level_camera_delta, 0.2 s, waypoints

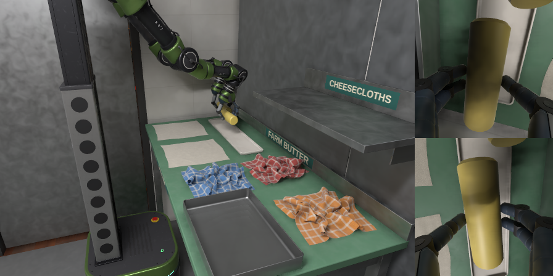R 109 478 1444, 11 98 19, 93 -17 33, 46, tips 0 -32 145, 12 31 146, -12 31 146. L 91 480 1616, 25 97 -6, -92 22 -32, 45, tips 0 31 145, 12 -31 146, -12 -31 146. Base. Camera 1393, 0 39 92, 100 1 0

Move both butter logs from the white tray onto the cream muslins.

R500475499500500500485t500510498i500492498m500492498 L500475499500500500486t500489498i500509499m500509499 B500500500
